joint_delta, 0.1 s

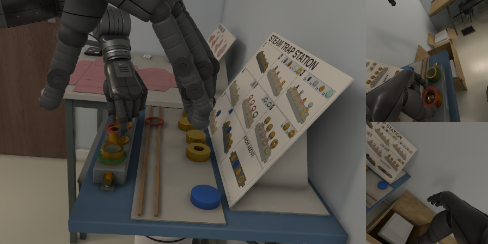R joints 106 60 -55 99 -101 104 -147, 473 -340 282, 0 0 -100, 100 0 0, 96, tips 15 -12 123, 21 106 124, 4 106 125, -13 107 122, -28 104 102. L joints 108 42 -98 109 100 -50 -1, 451 51 70, 0 0 -100, -38 93 0, 29, tips 15 -16 124, 15 -76 125, 6 -45 66, -10 -41 60, -22 -41 54. Torso joints 244. Base. Camera 478 -603 386, 15 90 -41, 99 -12 11

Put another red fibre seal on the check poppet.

L495501500495500501493485t501494499i501506499m500501500r500500500l501501501 B500500500
